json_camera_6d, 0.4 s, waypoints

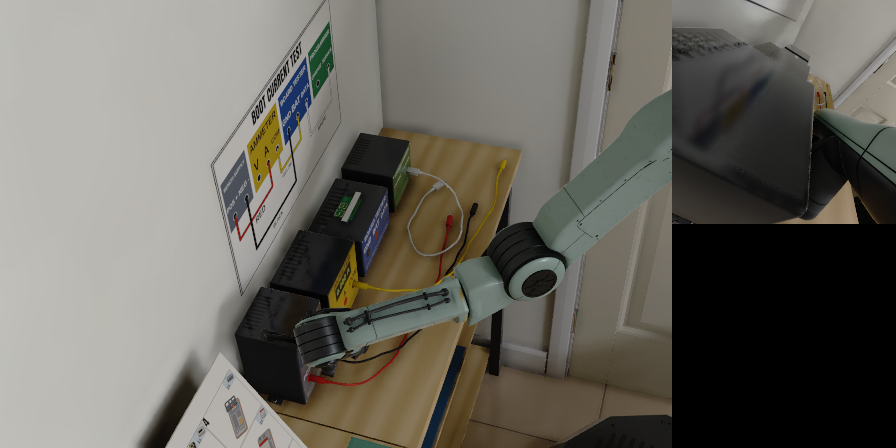R 2 247 1689, -2 68 73, 40 -66 63, 0, tips 23 44 128, 25 66 131, 8 54 76, -14 52 68. Base. Camera 1389, -8 -71 -70
{"arm": {"position": [0.002, 0.247, 1.689], "rotation": [-0.915, -0.310, 0.260, 0.404, -0.664, 0.629], "gripper": 0.000, "thumb": [0.023, 0.044, 0.128], "index": [0.025, 0.066, 0.131], "middle": [0.008, 0.054, 0.076], "ring": [-0.014, 0.052, 0.068]}, "base": [0.000, 0.000, 0.000]}

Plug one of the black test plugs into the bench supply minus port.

{"arm": {"position": [-0.010, 0.244, 1.691], "rotation": [-0.915, -0.310, 0.259, 0.403, -0.664, 0.630], "gripper": 0.001, "thumb": [0.026, 0.066, 0.115], "index": [0.030, 0.044, 0.117], "middle": [0.008, 0.054, 0.076], "ring": [-0.013, 0.051, 0.069]}, "base": [0.000, 0.000, 0.001]}
